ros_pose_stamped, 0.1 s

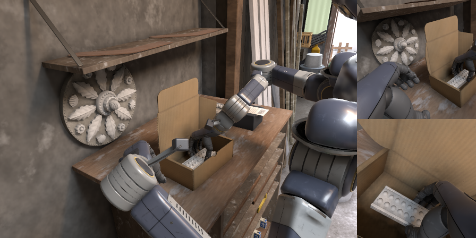R 468 -6 35, 2 15 -99, 99 -15 0, 44, tips 15 19 124, 21 77 125, 4 78 125, -12 78 122, -27 77 110. L 436 273 179, 6 -57 -82, -81 45 -38, 56, tips 15 -11 125, 21 -82 125, 4 -82 125, -13 -83 122, -27 -85 109. Base. Camera 84 678 559, 51 -75 -42, -84 -54 -6
right_pose: {position: {x: 0.4681, y: -0.0063, z: 0.0345}, orientation: {x: -0.757, y: -0.649, z: -0.059, w: 0.052}}
right_gripper: {position: 0.0439}
right_thumb: {thumb_x: 0.0145, thumb_y: 0.0185, thumb_z: 0.1244}
right_index: {index_x: 0.0209, index_y: 0.0773, index_z: 0.1255}
right_middle: {middle_x: 0.0039, middle_y: 0.0776, middle_z: 0.1253}
right_ring: {ring_x: -0.0125, ring_y: 0.0777, ring_z: 0.1216}
right_little: {little_x: -0.0275, little_y: 0.0769, little_z: 0.1096}
left_pose: {position: {x: 0.4358, y: 0.2730, z: 0.1789}, orientation: {x: 0.443, y: -0.844, z: 0.281, w: 0.111}}
left_gripper: {position: 0.0563}
left_thumb: {thumb_x: 0.0153, thumb_y: -0.0110, thumb_z: 0.1245}
left_index: {index_x: 0.0207, index_y: -0.0822, index_z: 0.1254}
left_middle: {middle_x: 0.0038, middle_y: -0.0823, middle_z: 0.1251}
left_ring: {ring_x: -0.0128, ring_y: -0.0834, ring_z: 0.1219}
left_little: {little_x: -0.0275, little_y: -0.0853, little_z: 0.1093}
base: {forward: 0.0000, left: 0.0000, turn_left: 0.000}

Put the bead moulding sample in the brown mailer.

right_pose: {position: {x: 0.4680, y: -0.0071, z: 0.0180}, orientation: {x: -0.757, y: -0.649, z: -0.060, w: 0.051}}
right_gripper: {position: 0.0293}
right_thumb: {thumb_x: 0.0155, thumb_y: 0.0365, thumb_z: 0.1214}
right_index: {index_x: 0.0209, index_y: 0.0673, index_z: 0.1245}
right_middle: {middle_x: 0.0039, middle_y: 0.0727, middle_z: 0.1243}
right_ring: {ring_x: -0.0125, ring_y: 0.0757, ring_z: 0.1216}
right_little: {little_x: -0.0275, little_y: 0.0767, little_z: 0.1096}
left_pose: {position: {x: 0.4352, y: 0.2731, z: 0.1791}, orientation: {x: 0.443, y: -0.844, z: 0.281, w: 0.111}}
left_thumb: {thumb_x: 0.0154, thumb_y: -0.0107, thumb_z: 0.1245}
left_index: {index_x: 0.0207, index_y: -0.0819, index_z: 0.1254}
left_middle: {middle_x: 0.0038, middle_y: -0.0821, middle_z: 0.1251}
left_ring: {ring_x: -0.0128, ring_y: -0.0832, ring_z: 0.1219}
